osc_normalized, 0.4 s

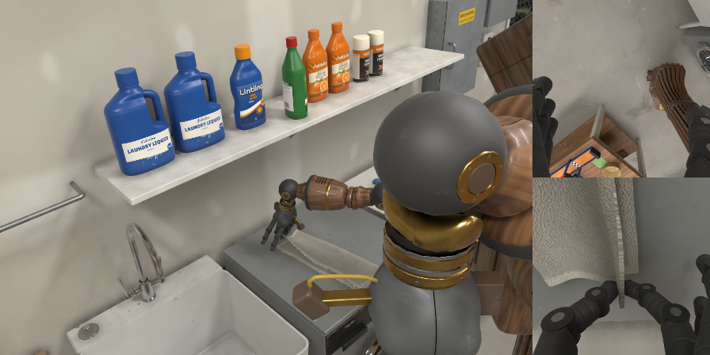R 670 -535 67, 18 -16 -97, 66 75 0, 0, tips 0 -11 146, 23 79 145, 0 7 148, -23 83 144. L 425 601 761, 0 0 -100, 0 -100 0, 126, tips 0 76 145, 23 -74 147, 0 -74 147, -23 -74 147. Camera 492 857 1129, 14 -86 -50, -99 -10 -10

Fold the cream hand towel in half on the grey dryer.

[0.023, -0.014, -0.020, 0.000, 0.000, 0.000, 1.00, 0.000, 0.000, 0.000, 0.000, 0.000, 0.000, 0.000, 0.000, 0.000, 0.000, 0.000, 0.000, 0.000, 0.000, 0.000, 0.000, 0.000, 0.000, -1.00, 0.000, 0.000, 0.000, 0.000, 0.000, 0.000, 0.000, 0.000, 0.000, 0.000, 0.000, 0.000]
